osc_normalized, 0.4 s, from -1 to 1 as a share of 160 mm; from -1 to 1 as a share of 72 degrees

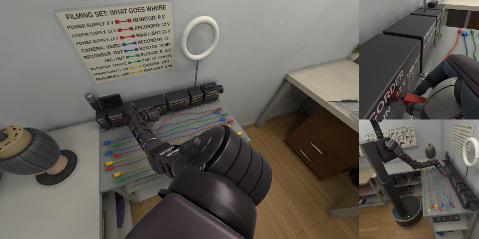R 497 -456 56, 46 -44 -77, -67 -75 3, 1, tips 12 29 104, 13 48 106, 6 38 53, -8 36 47, -18 35 43. Base. Head -59 52. Camera 86 -65 697, 31 -53 -79, -86 -51 0

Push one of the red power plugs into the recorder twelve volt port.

[-0.028, 0.009, -0.006, 0.000, 0.000, 0.000, 0.93, -0.041, -0.180, 0.078, -0.037, 0.186, 0.092, 0.000, 0.000, 0.000, 0.000, 0.000, 0.000, 0.000, 0.000, 0.000, 0.000, 0.000, 0.000, 0.000, 0.000]
